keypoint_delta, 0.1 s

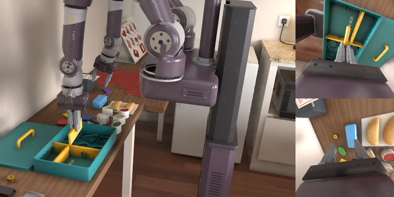R -197 545 1577, -27 95 18, 93 30 -19, 57. L -216 535 1059, 4 100 2, -99 3 13, 7. Base. Camera 669, 2 37 93, 100 -6 0

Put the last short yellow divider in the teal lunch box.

R485505510525517487529498483 L507507485503499496489500497 B500500500
